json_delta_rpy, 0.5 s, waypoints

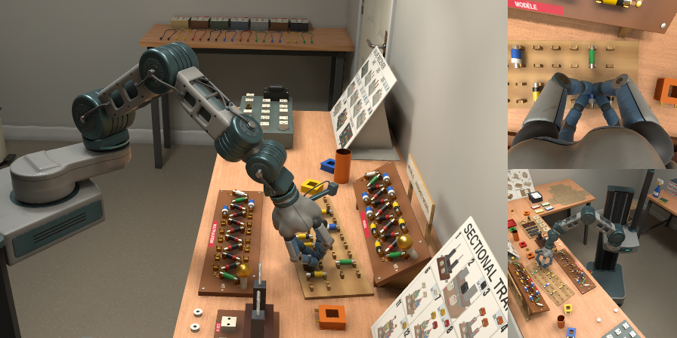R 363 -573 47, 32 -32 -89, -95 -7 -32, 11, tips 0 -11 151, 7 0 150, 0 19 156, -20 0 156. Base. Camera -587 -1161 794, 70 57 -44, 64 -77 1

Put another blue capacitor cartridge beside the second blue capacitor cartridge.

{"arm": {"position": {"x": 0.5, "y": 1.8, "z": 24.6}, "rotation": {"roll": 0.6, "pitch": 0.2, "yaw": 1.2}, "grip": 0.00, "thumb": {"thumb_x": 0.0, "thumb_y": 10.7, "thumb_z": -6.6}, "index": {"index_x": -18.4, "index_y": 0.0, "index_z": -13.7}, "middle": {"middle_x": 0.0, "middle_y": -32.9, "middle_z": -22.3}, "ring": {"ring_x": 33.9, "ring_y": 0.0, "ring_z": -22.5}}}
